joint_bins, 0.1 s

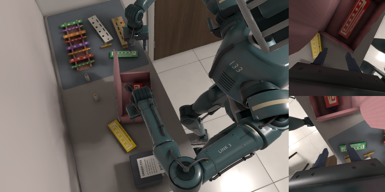R joints 99 63 -105 111 92 -83 -43, 421 -290 141, -1 0 -100, 100 0 -1, 57. L joints 92 30 -101 106 88 -72 4, 431 60 117, 5 -13 -99, -95 -31 -1, 58. Torso joints 414. Base. Camera 427 488 1023, -2 -50 -87, -100 8 -3

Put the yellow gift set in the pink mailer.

128 128 128 128 128 128 128 133 126 138 129 125 127 132 126 135 128 128 128 128
